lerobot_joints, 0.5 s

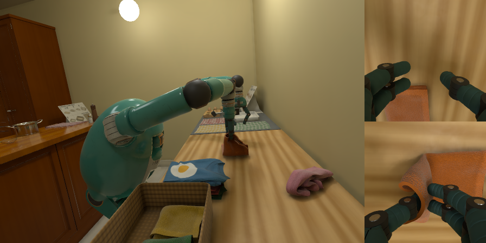R joints 136 38 -83 86 108 -85 -18, 503 49 886, -1 6 -100, -8 100 6, 0, tips 0 -7 146, 12 11 147, -12 9 147. L joints 138 78 -98 92 -69 88 39, 557 278 900, -1 0 -100, 100 -1 -1, 36, tips 0 27 145, 12 -26 147, -12 -26 147. Torso joints 319. Base. Camera 512 -887 1156, -24 95 -18, 97 22 -12
{"right_j1.pos": 135.8, "right_j2.pos": 38.0, "right_j3.pos": -83.3, "right_j4.pos": 86.0, "right_j5.pos": 108.3, "right_j6.pos": -85.3, "right_j7.pos": -17.5, "right_grip.pos": 0, "right_thumb_x.pos": 0.0, "right_thumb_y.pos": -7.3, "right_thumb_z.pos": 145.6, "right_index_x.pos": 11.5, "right_index_y.pos": 10.8, "right_index_z.pos": 146.5, "right_middle_x.pos": -11.5, "right_middle_y.pos": 9.1, "right_middle_z.pos": 146.6, "left_j1.pos": 138.2, "left_j2.pos": 78.3, "left_j3.pos": -98.3, "left_j4.pos": 91.8, "left_j5.pos": -69.4, "left_j6.pos": 87.7, "left_j7.pos": 39.4, "left_grip.pos": 28, "left_thumb_x.pos": 0.0, "left_thumb_y.pos": 27.0, "left_thumb_z.pos": 145.4, "left_index_x.pos": 11.5, "left_index_y.pos": -25.9, "left_index_z.pos": 146.5, "left_middle_x.pos": -11.5, "left_middle_y.pos": -25.9, "left_middle_z.pos": 146.6, "t1.pos": 319.5, "forward.pos": 0.0, "left.pos": 0.0, "turn_left.pos": 0.0}

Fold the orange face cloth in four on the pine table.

{"right_j1.pos": 135.9, "right_j2.pos": 37.5, "right_j3.pos": -83.2, "right_j4.pos": 85.7, "right_j5.pos": 108.2, "right_j6.pos": -85.3, "right_j7.pos": -17.4, "right_grip.pos": 0, "right_thumb_x.pos": 0.0, "right_thumb_y.pos": 9.9, "right_thumb_z.pos": 136.9, "right_index_x.pos": 11.5, "right_index_y.pos": -2.8, "right_index_z.pos": 140.9, "right_middle_x.pos": -11.5, "right_middle_y.pos": -3.8, "right_middle_z.pos": 141.1, "left_j1.pos": 138.2, "left_j2.pos": 78.3, "left_j3.pos": -98.3, "left_j4.pos": 91.8, "left_j5.pos": -69.4, "left_j6.pos": 87.7, "left_j7.pos": 39.4, "left_grip.pos": 28, "left_thumb_x.pos": 0.0, "left_thumb_y.pos": 26.8, "left_thumb_z.pos": 145.4, "left_index_x.pos": 11.5, "left_index_y.pos": -25.8, "left_index_z.pos": 146.6, "left_middle_x.pos": -11.5, "left_middle_y.pos": -26.6, "left_middle_z.pos": 146.7, "t1.pos": 319.5, "forward.pos": 0.0, "left.pos": 0.1, "turn_left.pos": 0.0}
